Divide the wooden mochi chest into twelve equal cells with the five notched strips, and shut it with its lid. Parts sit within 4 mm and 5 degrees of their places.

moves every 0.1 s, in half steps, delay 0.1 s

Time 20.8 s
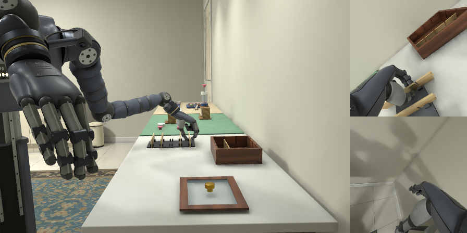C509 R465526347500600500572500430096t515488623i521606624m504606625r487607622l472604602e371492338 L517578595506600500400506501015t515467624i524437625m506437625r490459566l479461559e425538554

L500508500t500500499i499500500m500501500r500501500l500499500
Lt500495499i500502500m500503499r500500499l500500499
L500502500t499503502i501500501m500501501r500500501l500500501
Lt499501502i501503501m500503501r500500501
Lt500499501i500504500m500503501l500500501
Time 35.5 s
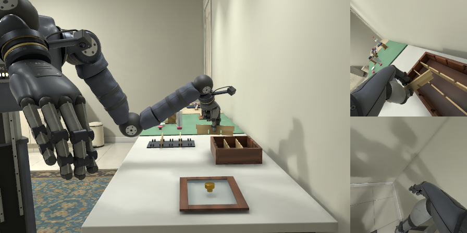C509 R465526347500600500572500430096t515488623i521606624m504606625r487607622l472604602e371492338 L543557546502600506469507405000t515459623i523445625m506445624r490457556l478458551e462548523

L565506447500468500500
L555512456500472500500
L539522469500480500500
L520528484500490500500
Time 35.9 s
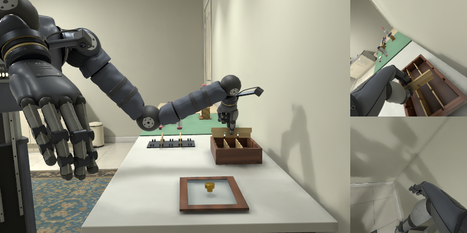C509 R465526347500600500572500430096t515488623i521606624m504606625r487607622l472604602e371492338 L558558535500600507493507400000t515459623i523445625m506445624r490457556l478458551e479539510

L506526495499498499500t500488496
hold
hold
hold
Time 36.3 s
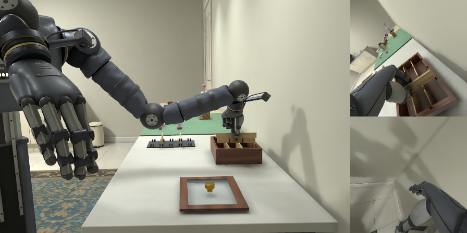C509 R465526347500600500572500430096t515488623i521606624m504606625r487607622l472604602e371492338 L560563532500600507498507400000t515459623i523445625m506445624r490457556l478458551e481538507

hold
L500506500503500500500
L501512499507500499500
L500520497508500500500
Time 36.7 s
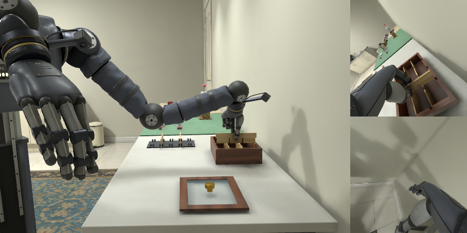C509 R465526347500600500572500430096t515488623i521606624m504606625r487607622l472604602e371492338 L561563532500600508498508400000t515459623i523445625m506445624r490457556l478458551e481538507

L499526496508500500500
L500526497
L500524500
hold
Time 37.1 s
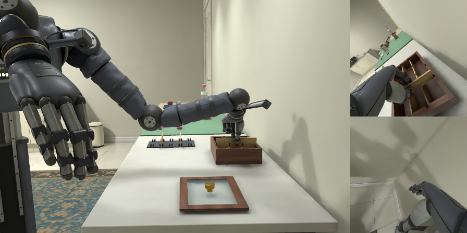C509 R465526347500600500572500430096t515488623i521606624m504606625r487607622l472604602e371492338 L561568532500599513498513401000t515459623i523445625m506445624r490457556l478458551e480539506

L500506500
hold
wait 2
L500502500499500501500t501487495i499507497m500507497
L500502500496500501500
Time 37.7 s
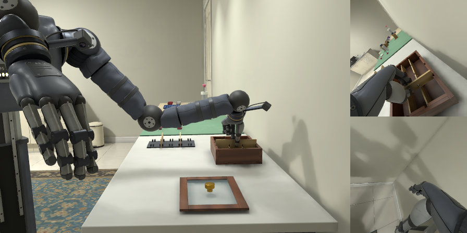C509 R465526347500600500572500430096t515488623i521606624m504606625r487607622l472604602e371492338 L560569532501599513498513401000t515459623i523445625m506445624r490457556l478458551e480540506

L500504500
L500508500
L500514500
L500514500
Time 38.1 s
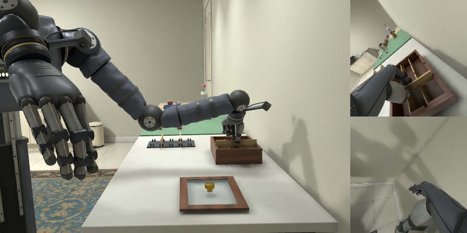C509 R465526347500600500572500430096t515488623i521606624m504606625r487607622l472604602e371492338 L561570532500599511498511401000t515459623i523445624m507445624r490457556l478458551e480539506

L499514499
L499514499
L500512500
L501512501
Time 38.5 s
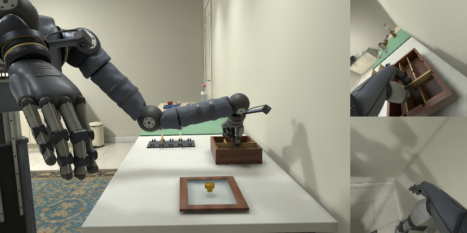C509 R465526347500600500572500430096t515488623i521606624m504606625r487607622l472604602e371492338 L560573532500599511498511401000t515459623i523445624m507445624r490457556l478458551e479540505

L500514500
L500514500
L500512500
L500512500
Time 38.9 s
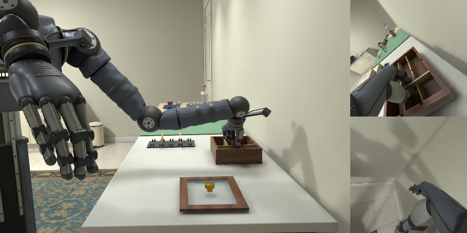C509 R465526347500600500572500430096t515488623i521606624m504606625r487607622l472604602e371492338 L560575532500599511498511401000t515459623i523445624m507445624r490457556l478458551e479540505

L500512500
L500514500
hold
hold
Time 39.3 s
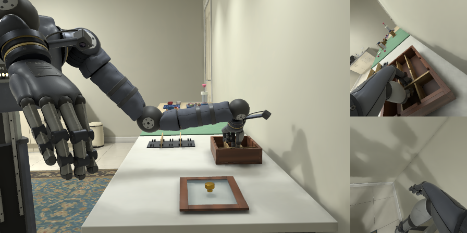C509 R465526347500600500572500430096t515488623i521606624m504606625r487607622l472604602e371492338 L560578532500599511498511401000t515459623i523445624m507445624r490457556l478458551e479540505

hold
L499504501t501492497i499504498m499505497
Lt500498500i500501500m500501500
Lt500501500i500499500m500499500
Lt500502500i500498500m500497500
Lt500503500i500496500m500496500
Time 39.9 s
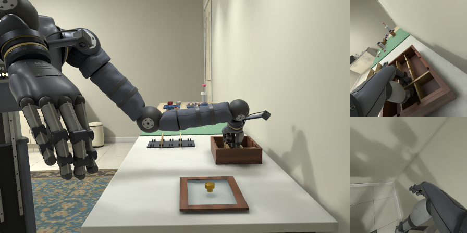C509 R465526347500600500572500430096t515488623i521606624m504606625r487607622l472604602e371492338 L560578532500599511498511401002t515461624i524444625m507444625r490457556l478458551e479541505

Lt500503500
Lt500503500m500497500r500501502l500501501
Lt500503500i500499500m500498500r500502504l501502503
L501498499t500507500i500495500m500495500r500503505l501502505
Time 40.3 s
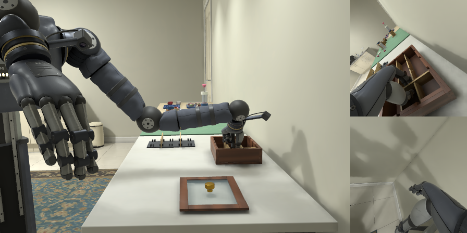C509 R465526347500600500572500430096t515488623i521606624m504606625r487607622l472604602e371492338 L560578532500599511498511401009t515464624i524441625m507440625r490457556l478459551e479541505

L501486499i500495501r500501506
L501468501t500505501i500496501
L500442503r500500504l500500502
L493428507500504500500i500499500m500499501r500500502e505492520
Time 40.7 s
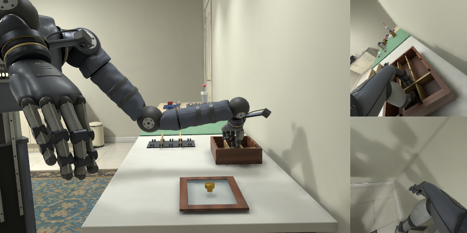C509 R465526347500600500572500430096t515488623i521606624m504606625r487607622l472604602e371492338 L560575532500599511498511401020t515471624i524436625m507435625r490459563l479461556e479540505

L474442522499514501500r500500502l500500502
L455466540499526501500
L445486552499532501500l500500502
L439498558499536501500
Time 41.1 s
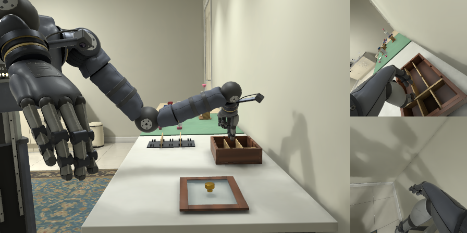C509 R465526346500600500572500430096t515488623i521606624m504606625r487607622l472604602e371492338 L555562537501599510487510401022t515472625i524435626m507434626r490459566l478461558e474543513

L437504556500536500500
L437504556500536500500l501500500
L436502557499536501500e416512560
L436502557499536501500e415504558
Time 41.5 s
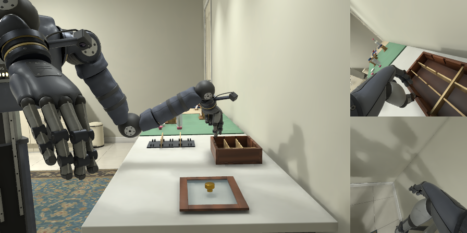C509 R465526347500600500572500430096t515488623i521606624m504606625r487607622l472604602e371492338 L542562549503600509461510409022t515472625i524435626m507434626r490459566l478461560e456549525

L437502556500536500500
L439502558500536500500
L436502557499534501500
L436502557499534501500
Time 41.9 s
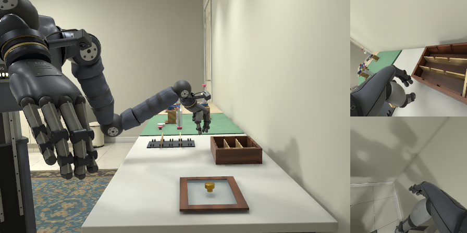C509 R465526347500600500572500430096t515488623i521606624m504606625r487607622l472604602e371492338 L528562562505600508437509423022t515472625i524435626m507434626r490459566l479461559e436550536

L437502556500536500500
L437502556500536500500e417468540
L436502557499536501500e421462539
L437502559499536501500e428460535
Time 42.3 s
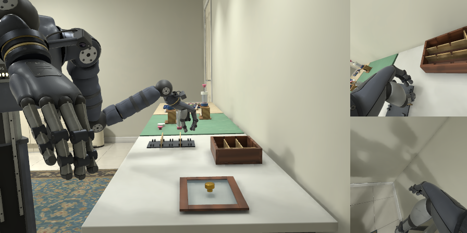C509 R465526347500600500572500430096t515488623i521606624m504606625r487607622l472604602e371492338 L514561574506600506418508443022t515472625i524435626m507434626r490459566l479461559e417546544

L437504556499536501500
L439504555499536501500
L437502556499536499500
L437502556499536499500
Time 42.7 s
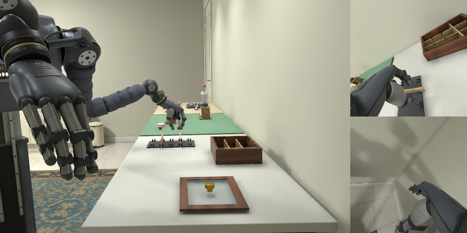C509 R465526347500600500572500430096t515488623i521606624m504606625r487607622l472604602e371492338 L500561587506600503406507468022t515472625i524435626m507434626r490459566l479461559e403536551

L439504555499536501500
L446510551499534501500e494486511
L458530540500526500500e511512495
L474546525500518500500
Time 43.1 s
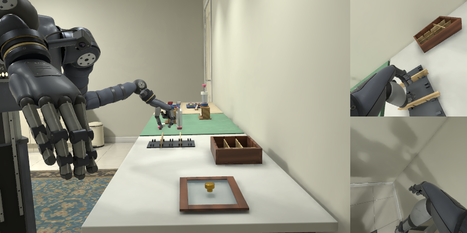C509 R465526347500600500572500430096t515488623i521606624m504606625r487607622l472604602e371492338 L487562599507600501400507493022t515472625i524435626m507434626r490459566l479461559e396530555

L487544512
L496532501
L499518499
hold
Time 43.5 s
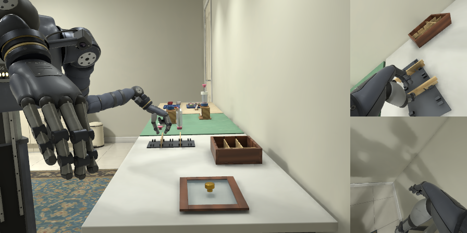C509 R465526347500600500572500430096t515488623i521606624m504606625r487607622l472604602e371492338 L483570602507600500400507501022t515472625i524435626m507434626r490459566l479461559e398532553

hold
L500510500
L500518500t500495500i500505500m500505500
L500530500t501494499i500503500m500503499
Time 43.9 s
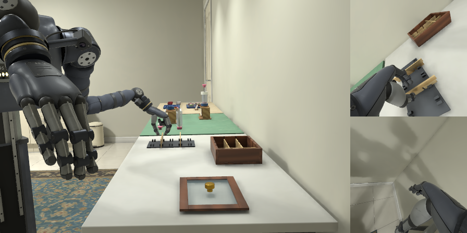C509 R465526347500600500572500430096t515488623i521606624m504606625r487607622l472604602e371492338 L483572602507600500400507501022t515472625i524435626m507435626r490459566l479461559e398533553

L500536500t500497500i500503500m500504500
L500532500t500499500
L500522500i500501500
L500512500
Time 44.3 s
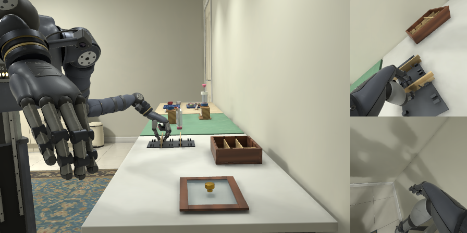C509 R465526347500600500572500430096t515488623i521606624m504606625r487607622l472604602e371492338 L484578602507600500400507501014t515467625i524438626m507439626r490459566l479461559e399535551

hold
L500502500
Lt500495500i500505500m500505500
Lt500494500i500506500m500506500
Lt500494500i500506500m500506500
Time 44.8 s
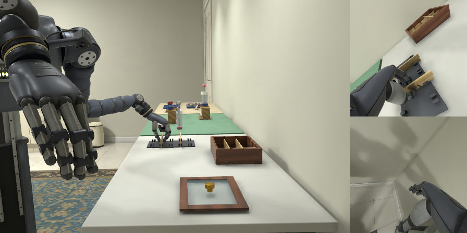C509 R465526347500600500572500430096t515488623i521606624m504606625r487607622l472604602e371492338 L484579602507600500400507501008t515465625i524441626m507442626r490459566l479461559e400535551

Lt500495500i500506500m500506500
L500500500t500497499m500503499
L499490501t500493497i499503498m499504497r500500499
L499474501t501486494i498505497m499506496r500500497l500500497
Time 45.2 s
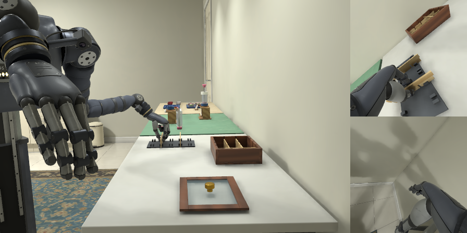C509 R465526347500600500572500430096t515488623i521606624m504606625r487607622l472604602e371492338 L484579602507600500400507501001t515462625i524446626m507446626r490459566l479461559e400535551

L500446500t502481492i498507496m499508495
L501424499t502483494m499508496r500500497
L510418493499496499500r500500497l501499498
L523428484499488499500l501499498
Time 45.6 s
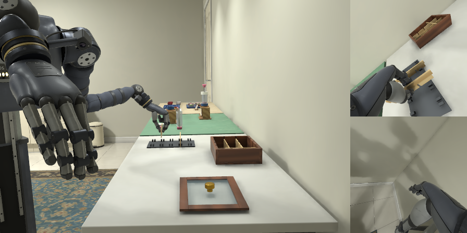C509 R465526347500600500572500430096t515488623i521606624m504606625r487607622l472604602e371492338 L484565602507600500400507501000t515460624i524446625m506446625r490459562l479461556e398531554

L541458470500476500500r500500497l501499498
L555488459499468501500i498508497l500500498e519518493
L562502452499464501500r500499497l500500498e530528488
L564502454500464500500e539528488
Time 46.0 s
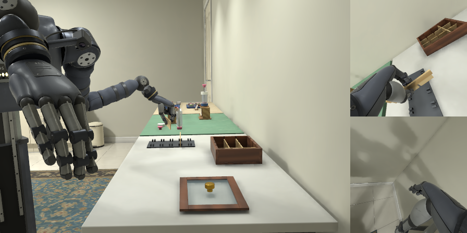C509 R465526347500600500572500430096t515488623i521606624m504606625r487607622l472604602e371492338 L493557595507600501402507481000t515460624i524446625m506446625r490459559l479460554e399531555

L564502454501464499500r500499498l500499498
L564502454500462500500
L564502454500462500500r499499498
L564502454500464500500
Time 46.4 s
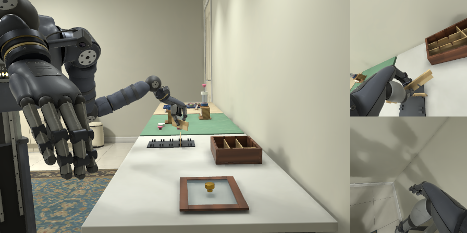C509 R465526347500600500572500430096t515488623i521606624m504606625r487607622l472604602e371492338 L507557585506600503411507455000t515460624i523446625m506446625r490458557l479459552e409538551

L564502454500464500500
L564502454500462500500
L562502452500462500500
L564502454500464500500
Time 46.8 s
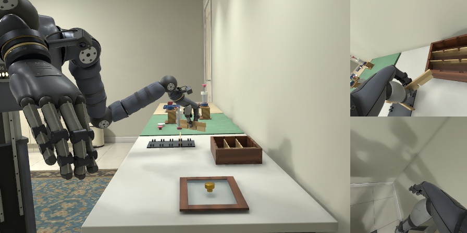C509 R465526347500600500572500430096t515488623i521606624m504606625r487607622l472604602e371492338 L521558574505600504427507432000t515460624i523446625m506446625r490458556l478459551e425544547

L564502454500464500500
L564502454500464500500
L564502454501464501500e591490475
L564502454501464501500e593484473
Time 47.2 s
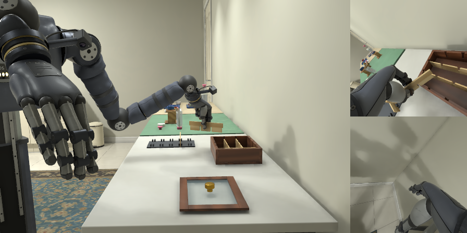C509 R465526347500600500572500430096t515488623i521606624m504606625r487607622l472604602e371492338 L535557564504600505449507414000t515460624i523446625m506446625r490458556l478459551e444545541

L564500454500464500500e592482466
L562500452499464499500e590478456
L562502452500464500500e589470452
L562504455500464500500
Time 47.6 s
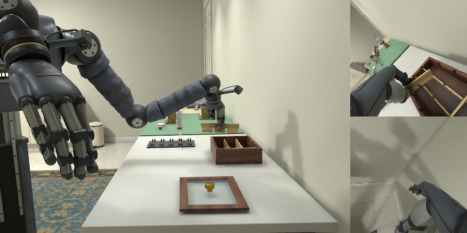C509 R465526347500600500572500430096t515488623i521606624m504606625r487607622l472604602e371492338 L549557554502600506475507404000t515460624i523446625m506446625r490458556l478459551e464542533

L554510461500468500500
L542518469500474500500
L525524482499486499500
L510526493499496499500
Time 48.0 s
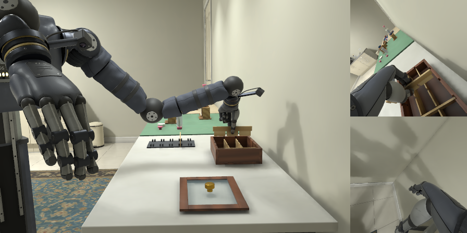C509 R465526347500600500572500430096t515488623i521606624m504606625r487607622l472604602e371492338 L560560546500600507497507400000t515460624i523446625m506446625r490458556l478459551e480535522

L500520497
hold
hold
hold
L500506500501502499500
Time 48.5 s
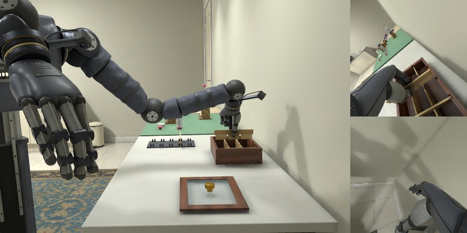C509 R465526347500600500572500430096t515488623i521606624m504606625r487607622l472604602e371492338 L561563545500600507497507400000t515460624i523446625m506446625r490458556l478459551e480535520

L500512500501506499500
L500522500501506499500
L501528499501504499500t501485494r500499500
L501528499
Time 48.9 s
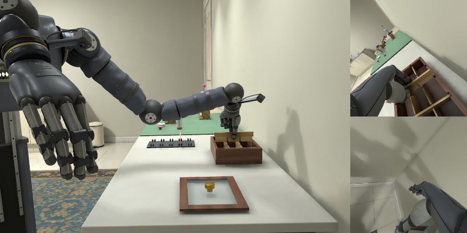C509 R465526347500600500572500430096t515488623i521606624m504606625r487607622l472604602e371492338 L561566545502600508494508400000t515460624i523446625m506446625r490458556l478459551e479536520

L500522500
L500514500
hold
hold
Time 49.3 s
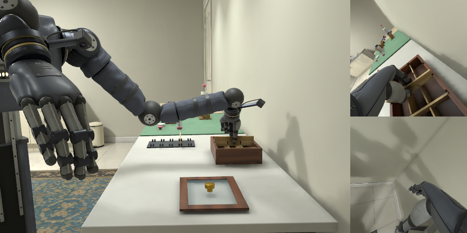C509 R465526347500600500572500430096t515488623i521606624m504606625r487607622l472604602e371492338 L561570545502600508494508401000t515460624i523446625m506446625r490457556l478459551e478537520

hold
L500504500
L499508501
L499510501
L500512500
L500514500
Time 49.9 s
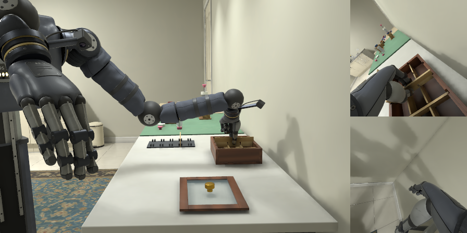C509 R465526347500600500572500430096t515488623i521606624m504606625r487607622l472604602e371492338 L561571545502600508494508401000t515460624i523446625m506446625r490457556l478459551e478537519

L500514500
L500512500
L500512500
L500512500
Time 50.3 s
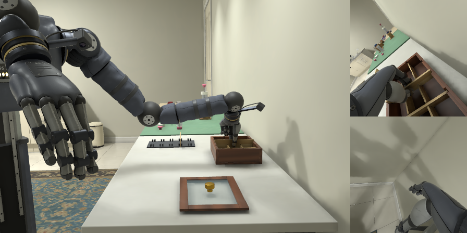C509 R465526347500600500572500430096t515488623i521606624m504606625r487607622l472604602e371492338 L561573545502600508494508401000t515460624i523446625m506446625r490457556l478459551e478538519

L499512501
L499514501
L500514500
L500512500
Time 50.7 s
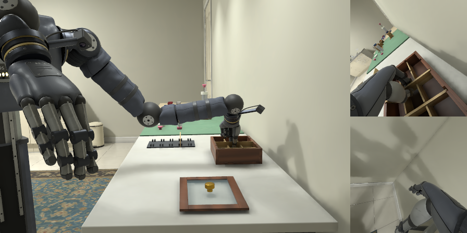C509 R465526347500600500572500430096t515488623i521606624m504606625r487607622l472604602e371492338 L561576545502600508494508401000t515460624i523446625m506446625r490457556l478459551e477538519

L500512500
L500512500
L500510500
hold
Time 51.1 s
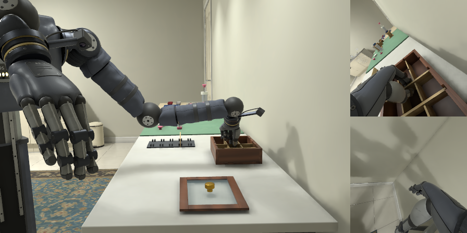C509 R465526347500600500572500430096t515488623i521606624m504606625r487607622l472604602e371492338 L561578545502600508494508401000t515460624i523446625m506446625r490457556l478459551e477539518

hold
Lt500488496i499507498m500506498
Lt500496499i500502499m500502499
Lt500501500i500499500m500499500
Lt500502500i500498500m500498500
Lt500503500i500497500m500497500
Lt500504500i500496500m500496500
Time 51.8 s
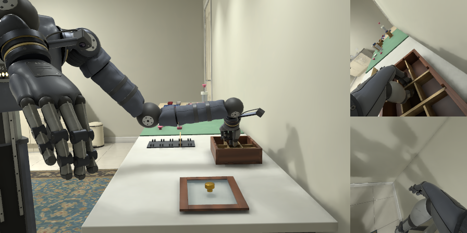C509 R465526347500600500572500430096t515488623i521606624m504606625r487607622l472604602e371492338 L561578545502600508494508401003t515462624i524444626m506445626r490457556l478459551e477539518

Lt500504500i500496500m500495500r500501502l500501502
Lr500502506l500502505
Lr500501504l500501504
Li500499500
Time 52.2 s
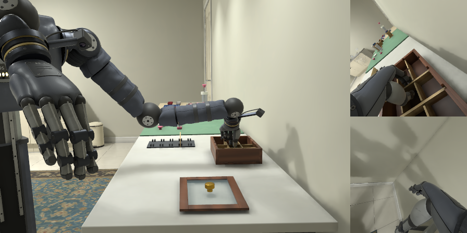C509 R465526347500600500572500430096t515488623i521606624m504606625r487607622l472604602e371492338 L561578545502600508494508401012t515466624i524440625m506440626r490459559l478460554e477539518

L500500500t500504500i500496500m500497500r500500502l501500502
L500490500t500505500i500495500m500495500
L500474500r500500502l500500502
L501448501r500500502l500500502
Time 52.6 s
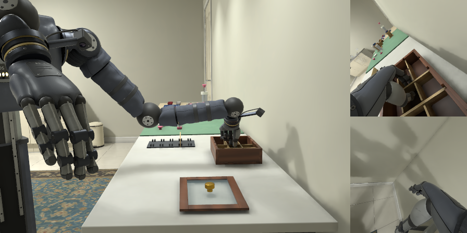C509 R465526347500600500572500430096t515488623i521606624m504606625r487607622l472604602e371492338 L561577545502600508494508401018t514470624i524437625m506437626r490459562l479460557e477539518

L498430504500502500500r500500502
L485436514500510500500r500500502e492494535
L471456527499520501500l501500501
L463478540499530501500r500501501
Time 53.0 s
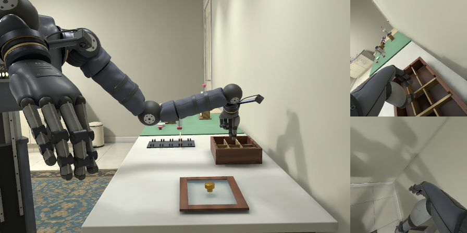C509 R465526346500600500572500430096t515488623i521606624m504606625r487607622l472604602e371492338 L559564546502600508490508401022t515471624i524435625m506434626r490459565l478460559e477537522

L458496545500534500500r500501501
L455502545500536500500
L455502545500536500500
L455502545501534501500
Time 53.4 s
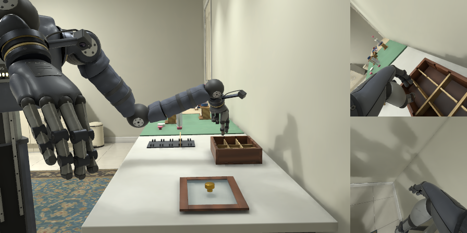C509 R465526347500600500572500430096t515488623i521606624m504606625r487607622l472604602e371492338 L551561556504600507466508406022t515472624i524435625m506434626r490460566l479461560e463541534

L455502548501534501500
L455502548500536500500
L453502547500536500500e429494542
L455502545500534500500
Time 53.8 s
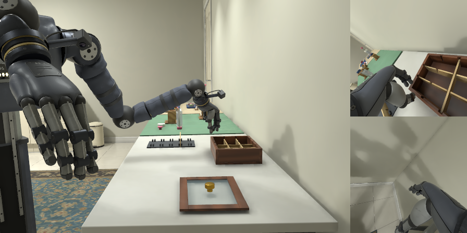C509 R465526347500600500572500430096t515488623i521606624m504606625r487607622l472604602e371492338 L541561566505600506442508419022t515472624i524435625m506434626r490460566l479461560e447543543

L455502545499534501500
L455502545499536501500
L456502547500536500500
L455504548500536500500
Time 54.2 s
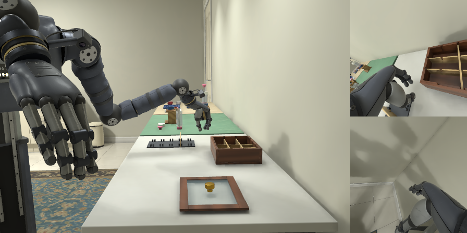C509 R465526347500600500572500430096t515488623i521606624m504606625r487607622l472604602e371492338 L531561576505600504422507438022t515472624i524435625m506434626r490460566l479461560e433541550

L453502547500536500500
L453502547500534500500
L455502545500534500500
L455504545500536500500
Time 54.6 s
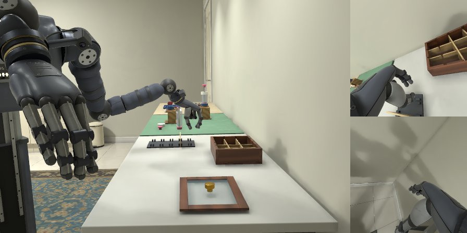C509 R465526347500600500572500430096t515488623i521606624m504606625r487607622l472604602e371492338 L521561587506600503408507461022t515472624i524435625m506434626r490460566l479461560e421536556

L456504547500536500500
L458504545500536500500
L461510540500534500500
L469528532500526500500
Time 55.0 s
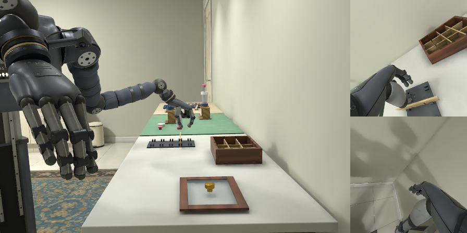C509 R465526347500600500572500430096t515488623i521606624m504606625r487607622l472604602e371492338 L511562597507600501401507487022t515472624i524435625m506434626r490460566l479461560e414529561

L478544523500518500500
L488544511
L496534504
L497520500
